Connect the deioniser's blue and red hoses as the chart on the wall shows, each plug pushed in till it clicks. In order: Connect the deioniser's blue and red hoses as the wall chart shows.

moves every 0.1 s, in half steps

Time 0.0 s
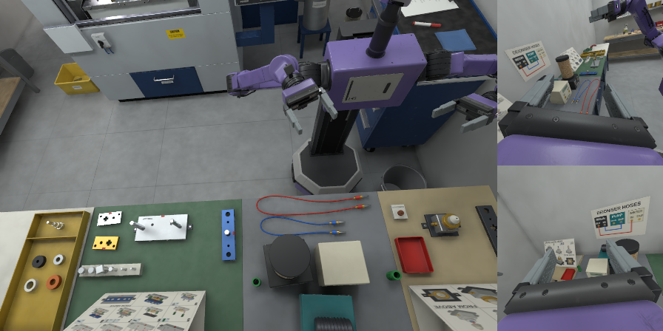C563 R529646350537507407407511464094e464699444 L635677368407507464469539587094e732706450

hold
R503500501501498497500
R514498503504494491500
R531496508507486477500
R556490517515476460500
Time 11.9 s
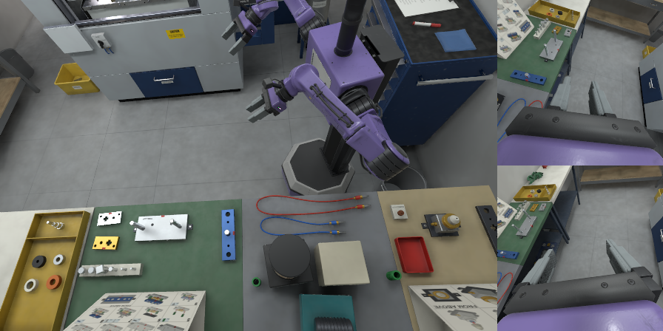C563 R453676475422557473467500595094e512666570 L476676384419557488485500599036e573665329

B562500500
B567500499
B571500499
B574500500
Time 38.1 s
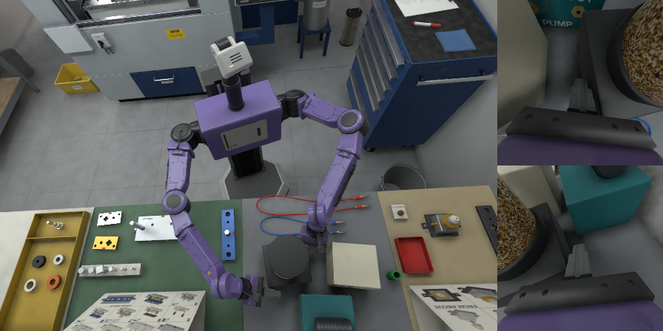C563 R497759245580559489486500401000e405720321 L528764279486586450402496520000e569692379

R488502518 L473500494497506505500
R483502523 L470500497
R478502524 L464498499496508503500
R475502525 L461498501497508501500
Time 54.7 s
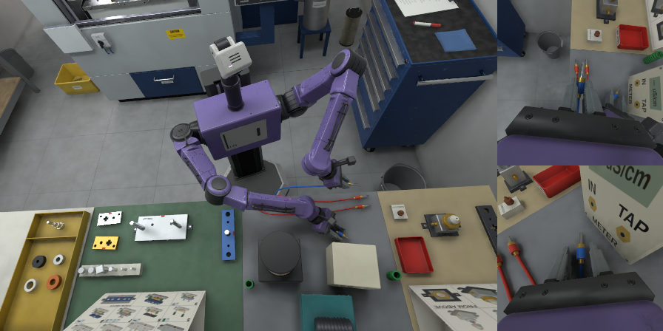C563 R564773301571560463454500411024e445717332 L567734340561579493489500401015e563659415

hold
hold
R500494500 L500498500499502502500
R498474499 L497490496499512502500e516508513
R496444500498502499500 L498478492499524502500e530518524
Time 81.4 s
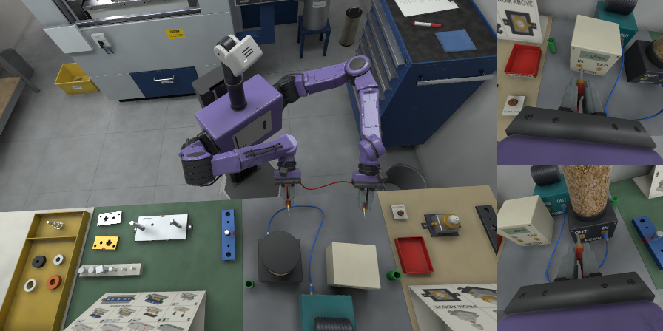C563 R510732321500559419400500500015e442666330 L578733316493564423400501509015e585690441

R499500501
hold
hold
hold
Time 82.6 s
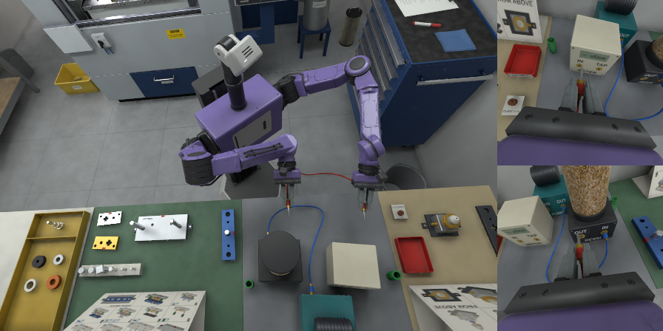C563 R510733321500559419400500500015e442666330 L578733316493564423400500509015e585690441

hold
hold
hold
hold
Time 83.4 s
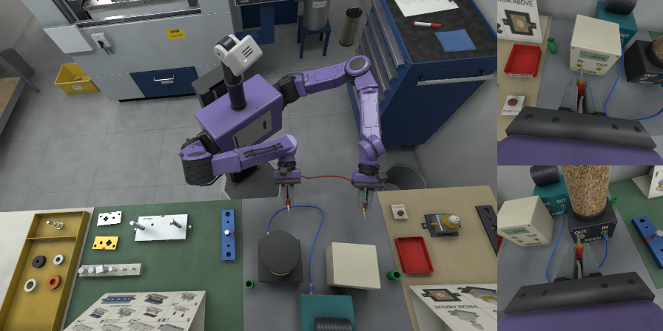C563 R510733321500559419400500500015e442666331 L578733316493564423400500509015e585690441

hold
hold
hold
R499524490 L498524489
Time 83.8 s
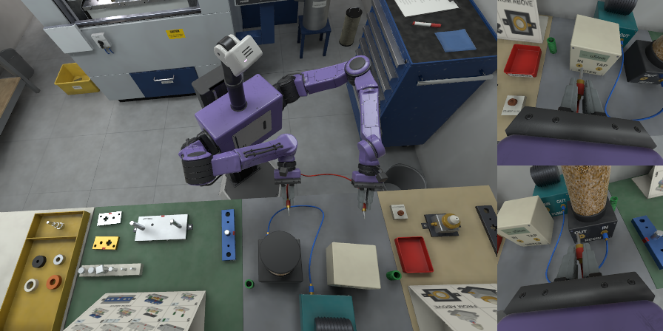C563 R510733321500559419400500500015e442666331 L578733316493564423400500509015e585690441

R498550480501500501500 L497548476
R499578469 L497576460
R501588462503500500500 L497588452499498501500
R499592460e524542473 L495592449
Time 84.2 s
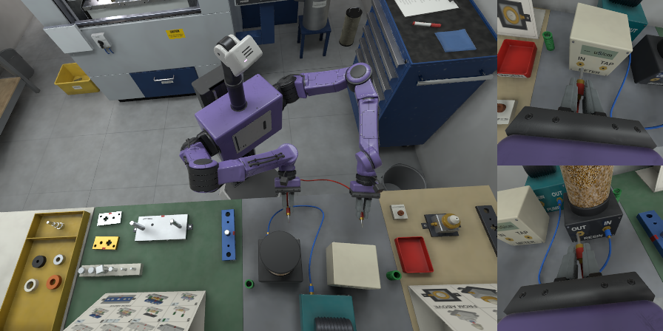C563 R510745316499559419400500500015e445671327 L577745309493564423400500509015e585693435

R499590463501502499500 L493590453
R499578469 L494576460
R499564474 L496566469
R500552479 L499552472
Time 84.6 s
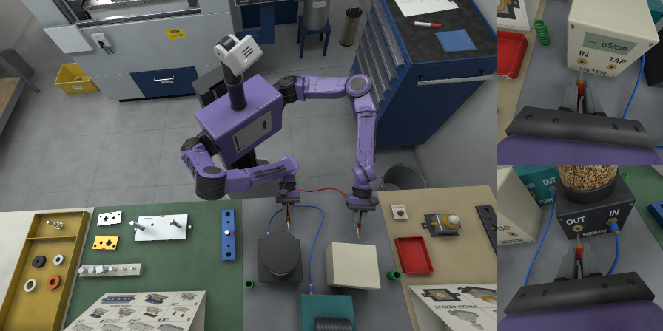C563 R510758311499559420400500502015e449677323 L577758302493563423400500509015e584698426

R498544483 L498544477
R498530489 L498528486
L499516493
hold
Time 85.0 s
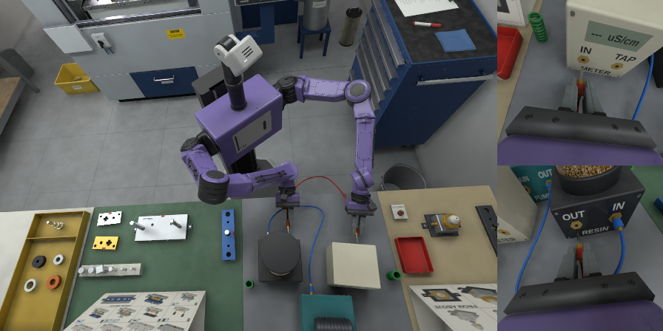C563 R510763309499559420400500501015e450681321 L576763300493563423400500508015e583701422

hold
hold
R500500500
hold
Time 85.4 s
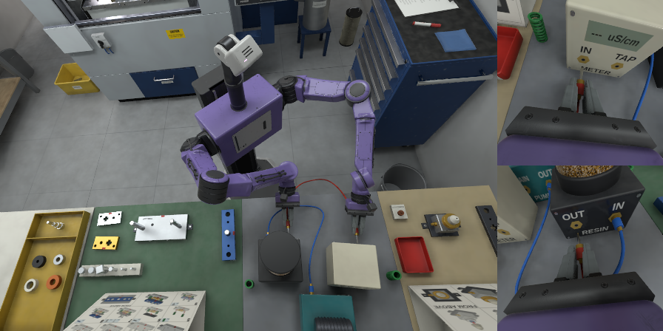C563 R510763309499559420400500501015e450681321 L576763300493563423400500508015e583702422

hold
hold
R502498490 L498498491
R501498480499498501500 L497496481
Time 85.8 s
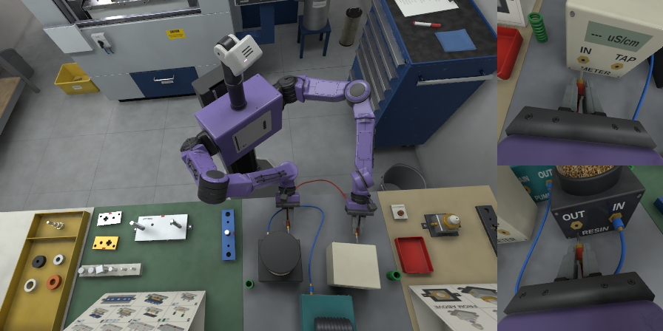C563 R510762308499559420400500501015e450681321 L576763299493563423400500509015e583702422

R500498470 L496498471
R499500466 L498498467
R499498466 L498500467
R500500467 L496498469
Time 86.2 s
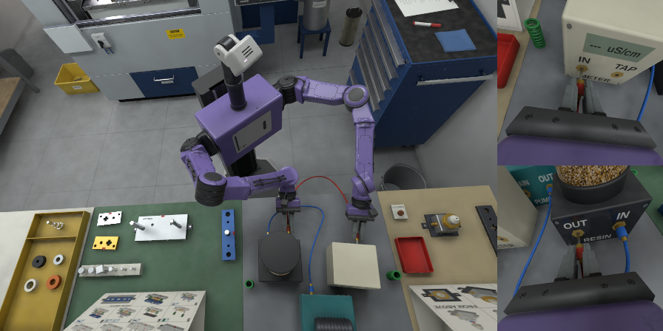C563 R510762303499559419400499501015e448681320 L576762294493563423400500509015e582703417

R499500469 L497500470
R499500469 L496500469
R500500467 L495500467
R500500460499500499500 L495500461
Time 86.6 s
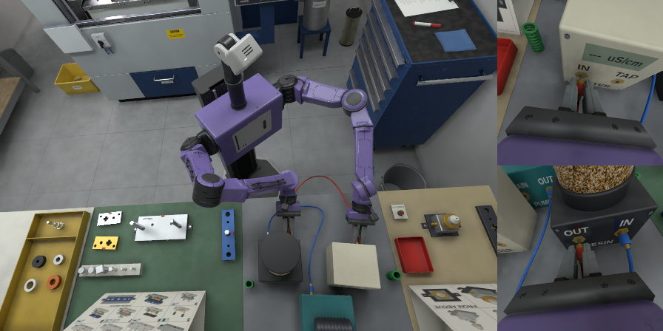C563 R510762299499560420400499500015e446682318 L576762290493564423400500508015e580705413

R501500459 L495500461
R500500455 L496500456
R500500455 L494502454
L495502464
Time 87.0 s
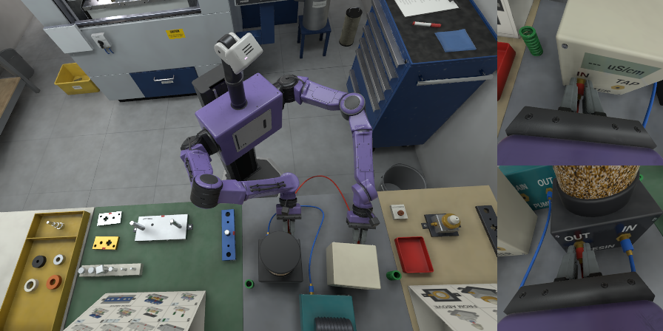C563 R510762296500560420400499500016e444683317 L576762287493565424400500508016e578707409

R498500480 L495500486497500500500
R498500494 L496500498
R499500501 L497500503
R498500504 L497500505
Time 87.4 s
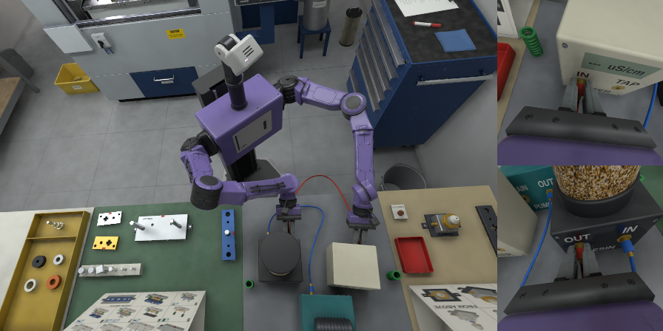C563 R510762296500560420400500500016e444682317 L576762287493564424400500508015e578706410

R498500504 L498500507
R498500504
R498500504 L498500507
hold
R500500506
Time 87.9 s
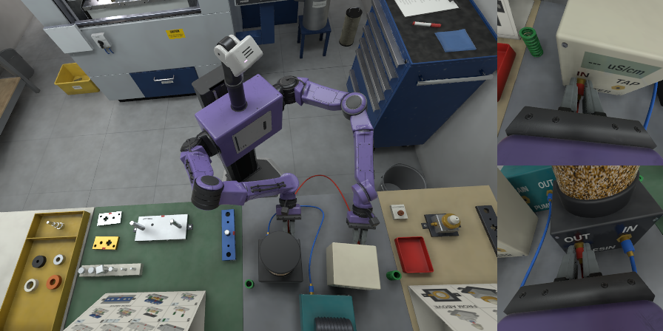C563 R510762296500559419400500500016e445682318 L576762287493563423400500509015e579706411

hold
R500500503501500501521 L500500506500500500521
R501500501 L499500501
R501490504 L500490506
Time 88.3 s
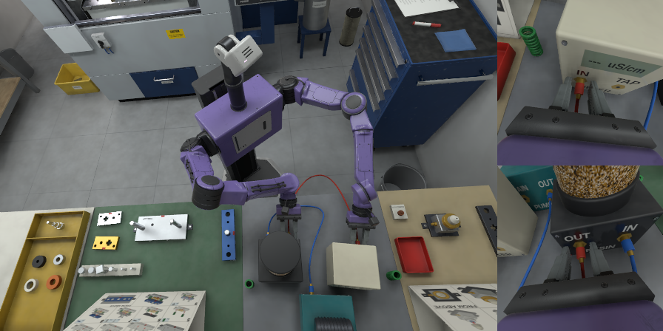C563 R510763296499559419400499500037e445682318 L575763288494563423400500508036e579706411

R501476516 L502474514
R497460527 L501458526
R498448540 L502448536
R499434547499500499500 L503434546
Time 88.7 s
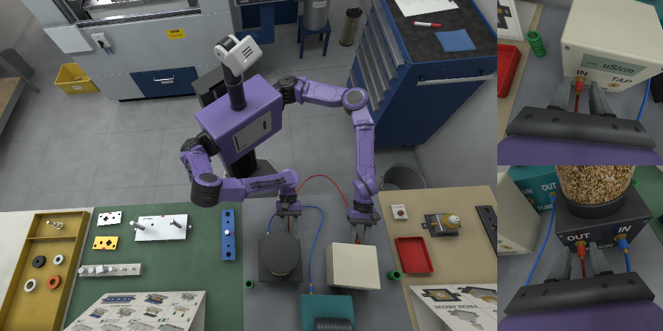C563 R510757300500559419400499500037e444679319 L576757291494563423400500508036e580703415

R500424554 L504424553e514452557
R501414558 L505414560e513450566
R500404564 L505404565e513452574
R499398568 L506400570e511458576
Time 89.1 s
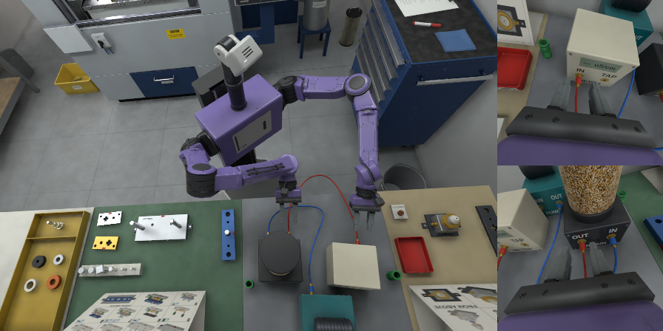C563 R510744309500559419400500500037e442672325 L577744300494563423400500508036e583695425

R499396571 L506394573e508462578
R500402567 L505402568e504468571
R501412561 L504412561e502476562
R502434544 L503436546e500482545
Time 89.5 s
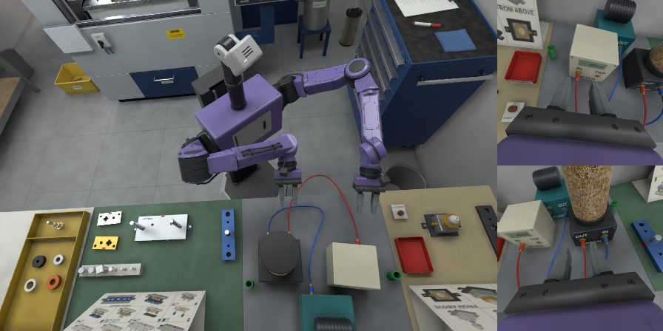C563 R510727320500559419400500500037e439663332 L578727312494563423400500508036e584689438

R500462524 L501462526
hold
R500498500
hold
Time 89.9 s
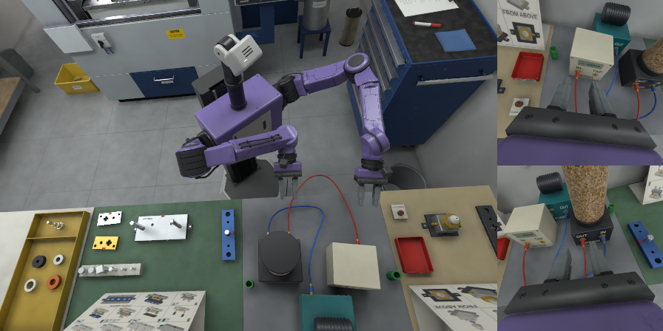C563 R510722324500559419400500500037e439661335 L578722315494563423400500508036e584688441

hold
L501500501500502500500
hold
L508512488500502500464
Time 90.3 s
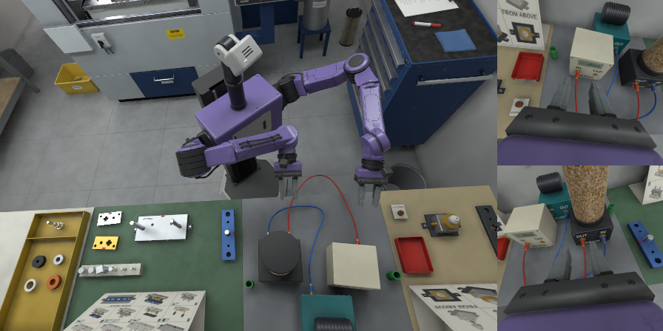C563 R510722324500559419400500500037e439661335 L578723315493563423400500509036e584688441

L518530466497504500500
L530554441494506500500
L541572423491508502500
L548584412490508501500
